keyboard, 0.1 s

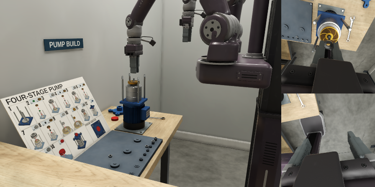R 266 25 1302, -1 100 0, 37 0 93, 94. L -28 164 1055, 0 100 -1, 38 1 93, 20. Base. Camera 1180, 0 26 97, 100 0 0

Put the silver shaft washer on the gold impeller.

L> x3
